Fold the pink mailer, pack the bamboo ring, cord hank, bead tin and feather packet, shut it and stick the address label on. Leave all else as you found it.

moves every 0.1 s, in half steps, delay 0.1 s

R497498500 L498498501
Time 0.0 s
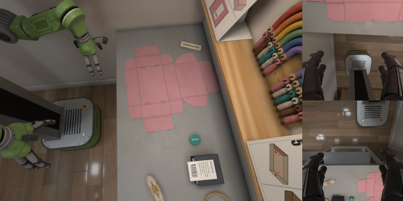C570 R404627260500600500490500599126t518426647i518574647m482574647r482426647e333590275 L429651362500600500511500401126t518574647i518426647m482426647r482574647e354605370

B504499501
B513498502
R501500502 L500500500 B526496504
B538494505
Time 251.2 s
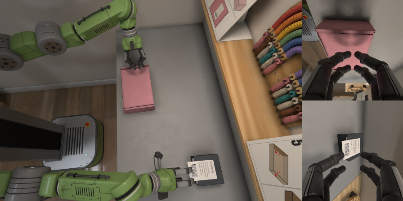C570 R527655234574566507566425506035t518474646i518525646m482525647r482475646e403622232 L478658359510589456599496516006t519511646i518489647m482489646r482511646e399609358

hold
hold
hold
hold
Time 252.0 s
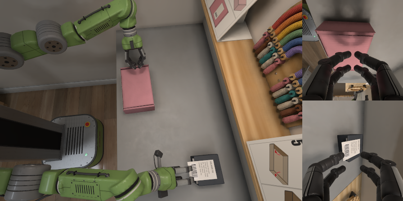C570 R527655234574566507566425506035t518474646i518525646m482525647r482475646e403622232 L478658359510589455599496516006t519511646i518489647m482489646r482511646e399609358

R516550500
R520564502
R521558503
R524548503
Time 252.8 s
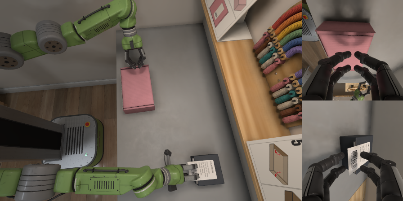C570 R538674235574567507566425506035t518474646i518525646m482525647r482475646e415616232 L478658359510589456599496516006t519511646i518489647m482489646r482511646e399609358

hold
hold
Rt500502500i500498500m500497500r500502500
Rt500505500i500496500m500495500r500505500
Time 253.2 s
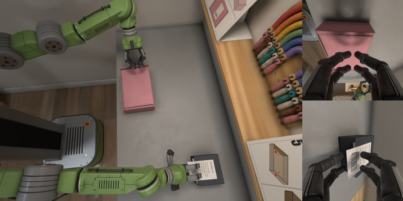C570 R539675235574566507566425506034t518474646i518525646m482525647r482475646e416615232 L478658359510589456599496516006t519511646i518489647m482489646r482511646e399609358

Rm500495500
Rt500504500i500496500m500495500r500505500
Rt500504500i500496500m500495500r500505500
Rt500504500i500496500m500495500r500505500
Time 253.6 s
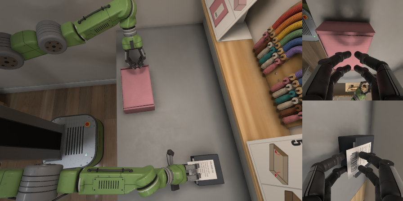C570 R539675235574566507566425506024t518480646i518520646m482519647r482481646e416615232 L478658359510589456599496516006t519511646i518489647m482489646r482511646e399609358

Rt500504500i500496500m500495500r500505500
Rt500504500i500496500m500495500r500505500
Rt500504500i500496500m500495500r500505500
Rt500504500i500496500m500495500r500505500
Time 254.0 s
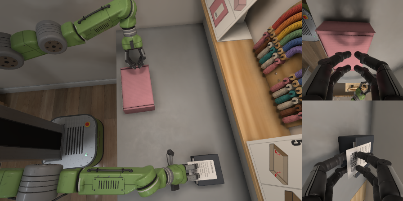C570 R539675235574566507566425506014t518485646i518516646m482513647r482486647e416615232 L478658359510589456599496516006t519511646i518489647m482489646r482511646e399609358

Rt500504500i500496500m500495500r500505500
Rt500504500i500496500m500495500r500505500
Rt500504500i500496500m500495500r500505500
Rt500504501i500496501m500499500r500505500
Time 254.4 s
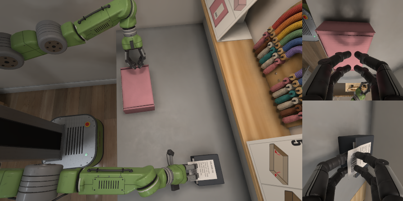C570 R539674235575566507566425506006t518490646i518512646m482509647r482491647e416615232 L478658359510589456599496516006t519511646i518489647m482489646r482511646e399609358

Rt500505500i500496500m500500499r500500499
Rt500505500i500499500r500499499
R497500500t500504498i500494497m500490496r500507497
Rt500506496i500488494m500483494r500513495
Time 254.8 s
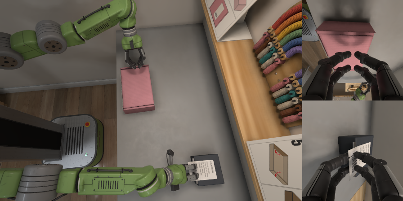C570 R539674235575566507566425506001t518493647i518510647m482510647r482493646e416615232 L478658359510589456599496516006t519511646i518489647m482489646r482511646e399609358

R496498501t500509494i500483492m500479491r500518492
R496486501
R497470500
R500452500
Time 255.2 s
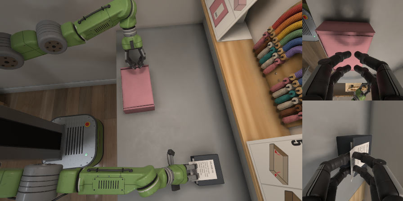C570 R539672235574566507566425506000t518495645i518507645m482507647r482496645e416615232 L478658359510589456599497516006t519511646i518489647m482489646r482511646e399609358

R504436499i500487494
R511430501t500507497
R514432501
R518434503
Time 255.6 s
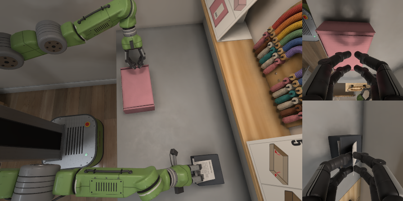C570 R542659235575566507566425506000t518495645i518507645m482507647r482496645e418609232 L478658359510589456599496516006t519511646i518489647m482489646r482511646e399609358

R520438502
R516450500
R507466499
R500482500
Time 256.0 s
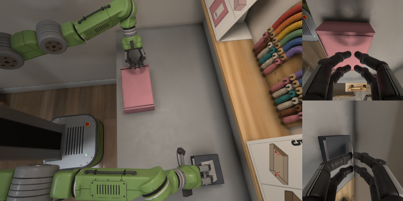C570 R546649236574566507566425506000t518495645i518507645m482507647r482496645e421601232 L478658359510589456599496516006t519511646i518489647m482489646r482511646e399609358

hold
hold
hold
hold
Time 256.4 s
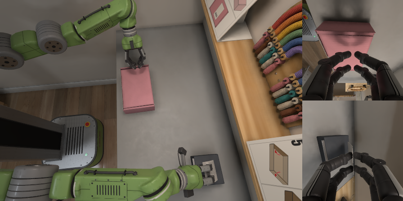C570 R546648236574566507566425506000t518495645i518507645m482507647r482496645e422601233 L478658359510589456599496516006t519511646i518489647m482489646r482511646e399609358

hold
hold
R493496498t500506497i500488494r500516492
hold
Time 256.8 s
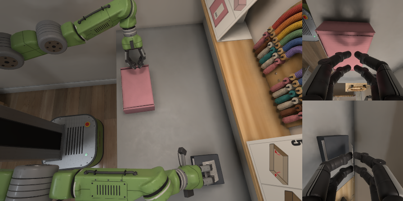C570 R546648236574566507566425506000t518495645i518507645m482507647r482496645e422601232 L478658359510589456599496516006t519511646i518489647m482489646r482511646e399609358

hold
hold
R479500518 L500498518500502500500
R460500540 L503498537500504500500
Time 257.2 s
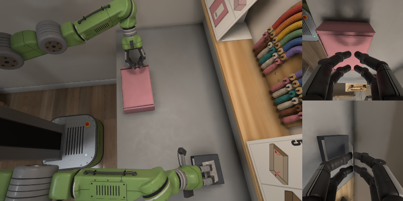C570 R545648237575566507566425506000t518495645i518507645m482507647r482496645e420602233 L478658360510589456599497515006t519511646i518489647m482489646r482511646e400608359

R441500561 L505496549500504500500
R432496574 L505496546500504500500
R426498579500498500500 L501496528
R424498581 L497498508
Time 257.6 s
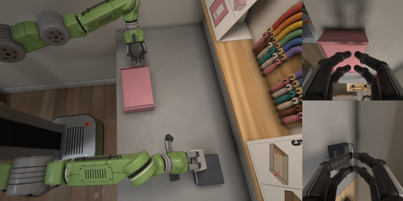C570 R532648251575566507566425506000t518495645i518507645m482507647r482496645e408613239 L479658369508589455599497512006t519511646i518489647m482489646r482511646e404602364

R425500578
R427500578
R427500578
R427500578500498500500
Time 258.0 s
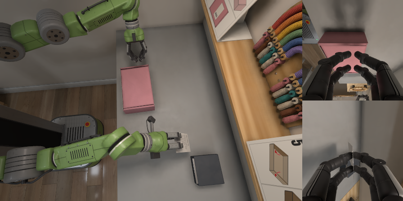C570 R517648267575566507566425506000t518495645i518507645m482507647r482496645e396620245 L479658369508589455599497513006t519511646i518489647m482489646r482511646e403602364

R426500579t500505498i500488495m500482491r500517491
R426498579
R426498579
R427498578
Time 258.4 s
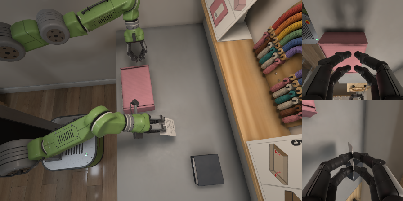C570 R502648283575566508566425507000t518495645i518506646m482507647r482496645e385625250 L479658369508589455599497513006t519511646i518489647m482489646r482511646e403602364

R427500578501498502500
R429500580
R430500581
R437502583
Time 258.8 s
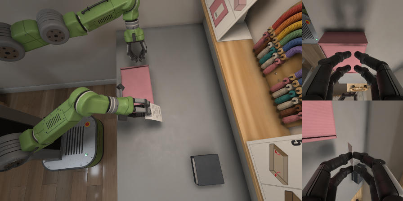C570 R488648300574566509566425507000t518495645i518506646m482507647r482496645e377626255 L479658369508589455599497513006t519511646i518489647m482489646r482511646e403602364

R448504590500498500500
R460508595
R472508600
R481510598
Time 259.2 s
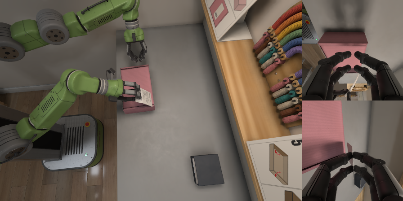C570 R479650320574566509566425508000t518495645i518506646m482507647r482496645e377625263 L479658369509589455599497513006t519511646i518489647m482489646r482511646e403602364

R487508577
R490504550
R494502524
hold
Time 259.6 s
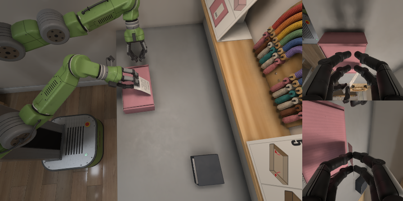C570 R478651332574566509566425508000t518495645i518506646m482507647r482496645e378622271 L479658369509589455599497513006t519511646i518489647m482489646r482511646e403603364

R497498497500498500500
hold
hold
hold
hold
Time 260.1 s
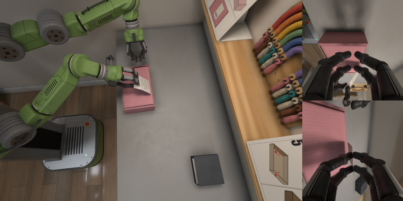C570 R478651332574566509566425508000t518495645i518506646m482507647r482496645e378622271 L479658369509589455599497513006t519511646i518489647m482489646r482511646e403602364

Ri500489495r500518490
R500500497
hold
R499498496
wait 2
R497510500t500511495i500480489m500473484r500525484
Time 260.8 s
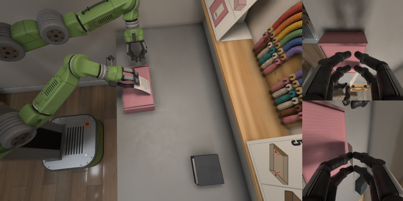C570 R478651332574566509566425508000t518495645i518506646m482507647r482496645e379622271 L479658369509589455599497513006t519511646i518489647m482489646r482511646e403602364

R493522501t500518490i500472482m500464475r500533475
R485526497i500471481m500464474r500534474
R478522495 L499498496
R475520495500500497500r500533475 L503498482
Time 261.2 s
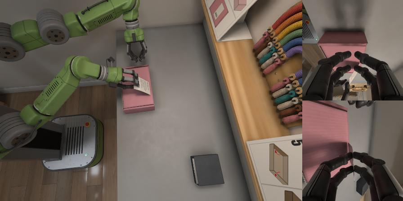C570 R476656332574567509566425508000t518495645i518506645m482507646r482497644e377625270 L479658369508589455599497513006t519511646i518489647m482489646r482511646e403602364

R476522497502500496500 L507500462
R479526494502500493500 L513504444
R480526496502500493500 L516506433
R480530496501500492500 L520506428
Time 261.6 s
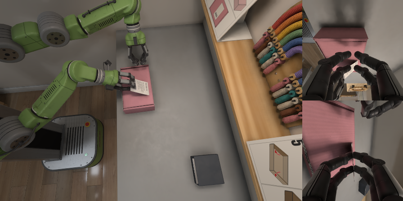C570 R472661331576564510563423508000t518495645i518506645m482507646r482497644e373629267 L482659361508589455599497513006t519511646i518489647m482489646r482511646e405604359

R483528496501500492500 L520506428
R486530496501500492500 L518508429
R487526498502500493500 L515514432
R490518498500500494500 L511526433
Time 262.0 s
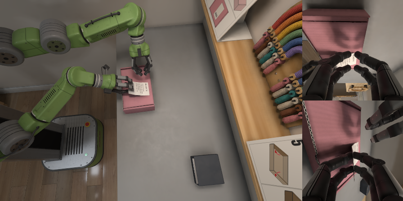C570 R469667331580560510559420507000t518495645i518506645m482507646r482497644e369633265 L486661347508589455599497513006t519511646i518489647m482489646r482511646e407606352

L506532439
L499530453
L498522470
L495522485
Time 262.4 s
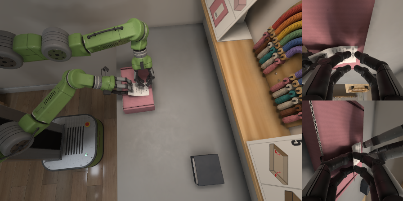C570 R468669331581558510558419507000t518495645i518506645m482507646r482497644e369634265 L488667336508589455599497513006t519511646i518489647m482489646r482511646e407610347

L496522493
L496518498
L496516498
L496518498500500500500
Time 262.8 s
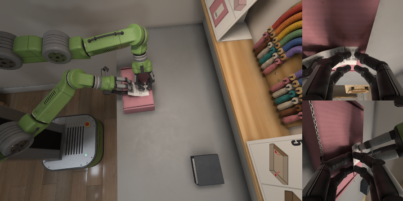C570 R468668331581558510557418507000t518495645i518506645m482507646r482497644e369634265 L488670335509589455599496513005t519510646i518489646m482489646r482511646e407610347

Rt500513493i500478487m500471482r500526482 Lt500501501
Rt500505498i500492496m500489495r500510495 Li500500501
Rt500499500i500501500m500501500r500499500 Lt500499500i500503499m500503499r500497499
Rt500499500i500501500m500501500r500499500 Lt500496498i500508497m500508497r500492497
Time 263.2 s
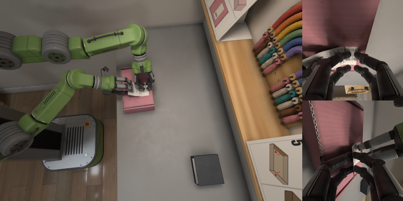C570 R468668331581558510557418507000t518495645i518506646m482507646r482496645e369634265 L488670335510589455599496513005t518510646i518489646m482489646r482511646e407610347

Rt500498500i500502500m500502500r500498500
Rt500497500i500502500m500502500r500498500 Li500505499m500505498r500495498
Rt500493500i500506500m500506500r500493500
Rt500485501i500512501m500511500r500485501
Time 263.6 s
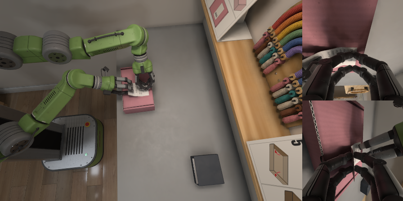C570 R468669331581558510558419507001t518492645i518509646m482510647r482494645e369634265 L489670335510589456599495513000t518508644i518494644m482493645r482507645e407611347

Rt500480501i500514501m500513500r500479501
Rt500482500r500480501
Rt501488499m500506500r500484500
Rr500488500
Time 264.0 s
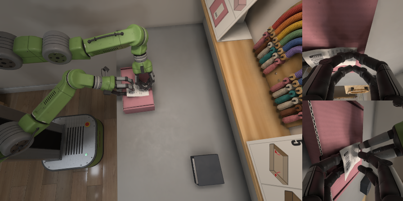C570 R469668331581558510557418507034t518472646i518522647m482522647r482477646e369634265 L489670335510589456599495513000t518508644i518494644m482493645r482507645e407611347

Rt501502500i500494499m500494499r500500501
Rt500512498i500484495m500484495r500513497
Rt500521495i500473489m500473489r500526491
Rt500523492i500471485m500471485r500531486
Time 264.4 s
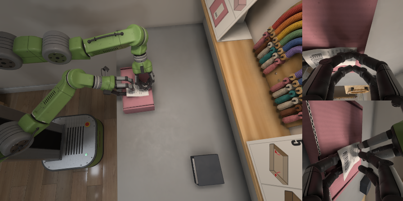C570 R468668331581558510558419508021t519477645i518514644m482514644r482481645e369634265 L488670335510589456599495513000t518507644i518494644m482493645r482507645e407611347

Rt500509497i500488494m500488494r500515494
Rt500502501i500499502m500496500r500506499 Li500501500m500502499r500498499
Rt499498503i500503504m500500503r500501502
Rt499496503i500505504m500502503r501498502
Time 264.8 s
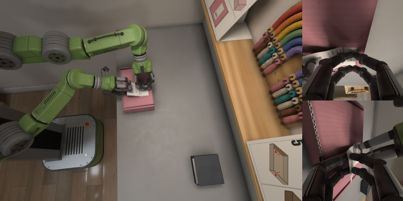C570 R468669331581558510558419507000t519488643i518501640m482504640r482491642e369634265 L488670335510589456599495513000t518507644i518494644m482493645r482507645e407611347

Rt500494502i500506503m500504502r501496502
Rt500494502i500507503m500504502r501495502
Ri500507503m500507503r501495502
Ri500506502r501496501
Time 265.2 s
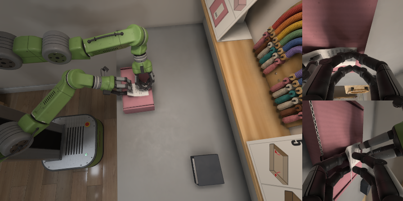C570 R468668331581558510558419507010t518482646i518508644m482507644r482487645e369634265 L488670335510589456599495513000t518507644i518494644m482493645r482507645e407611347

Rm500505502r501497501
Rt500498500i500503501r501497500 Lm500503499r500497499
R502500499m500503500r501498500
Rm500502500
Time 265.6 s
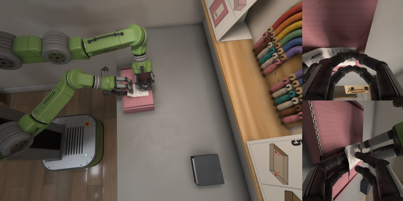C570 R468668331581558510558419507017t518480646i518513646m482513646r482483646e369634265 L488670335510589456599495513000t518507644i518494644m482493645r482507645e407611347

Ri500502500
R500500500
Rr500499501
R497500500t500499501m500501501
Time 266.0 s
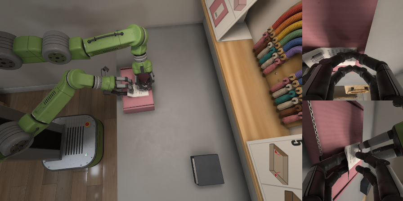C570 R468668331581558510558419507019t518479646i518515646m482514646r482482646e369634265 L488670335510589456599495513000t518507644i518494644m482493645r482507645e407611347

R493498498
R487496498
R485496497
R482496497
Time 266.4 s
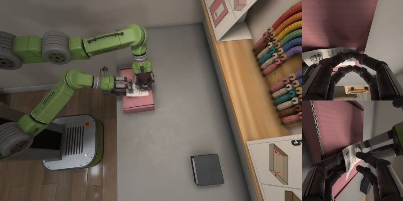C570 R467668331581558510558419507021t518478647i518515646m482515647r482482647e368634264 L488670335510589456599495513000t518507644i518494644m482493645r482507645e407611347

R476494497
R473494497 L493512498t500505503i500495503m500496502r500504502
R472496495 Lt500506504i500495504
R474498494t500498500i500508501m500508500r500495499 Lt501506503i500494504
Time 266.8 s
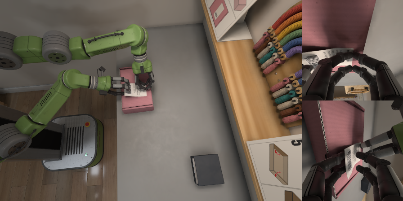C570 R463668331581558510557418507020t518478647i518515646m482515647r482481647e365635262 L488670335510589456599496513000t518507645i518493644m482492645r482508645e407611347

R471500494i500509501m500509500r500493499 Lt501507503i500494504
R476500497r500493499 Lt501508503
R487500498r500495500 Li500493504m500499500
Rr500497500 Lt501509503i500492504
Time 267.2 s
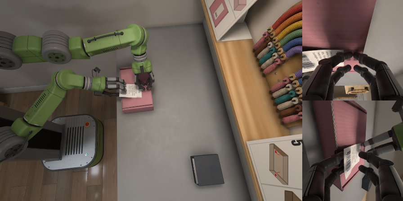C570 R458667330581558510557418507030t518477647i518523647m482523647r482475646e363636261 L488670335510589456599496513000t518508645i518493645m482490646r482510646e407611347

Lt501509504i500491504
Li500491504
R502500499r500501500 Lt501509504i500490504
L493508495i500490504
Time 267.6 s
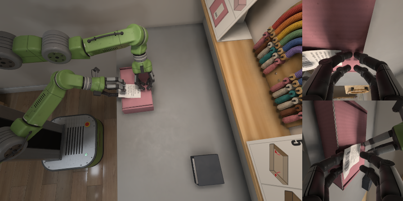C570 R458668330581558510558419507031t518477647i518524647m482524647r482473646e363636261 L488670335510589456599496513001t518509646i518492646m482489646r482510646e407610347

L493492495i500489504
R502498499r500501500 L494474500t501509503
R503492500r500502500 L497456508
R502488499 L495458512t500496498i500504498
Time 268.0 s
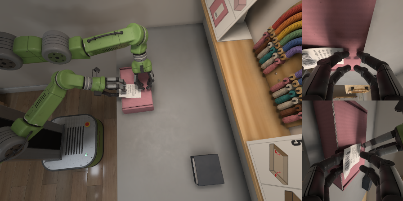C570 R458668330581558510558419507031t518477647i518524647m482524647r482474646e363636261 L488667335509589455599496513020t519518649i518482649m482489646r482510646e406609347

R499492498 Lt499493497i500507497
L494494500
hold
hold
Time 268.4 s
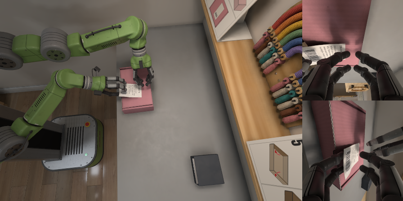C570 R459666330581558510558419507031t518477647i518524647m482524647r482476646e363635261 L487663337509589455599496513008t518512647i518488647m482489646r482510647e406608348

R504496499r500501501 L497494503
R509492498501500502500 L496488511
R513492500 L496488511
R513496500
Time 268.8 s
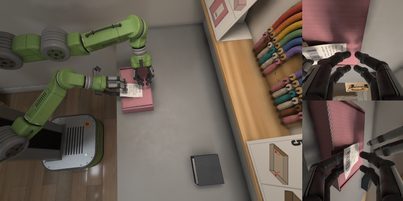C570 R460666330580559510558419507031t518477647i518524647m482524647r482476647e364635262 L488661338509589455599496513007t518511647i518488647m482489646r482510647e406607349

R508498501
R504498499500500500500
Rr500499500
R497498497
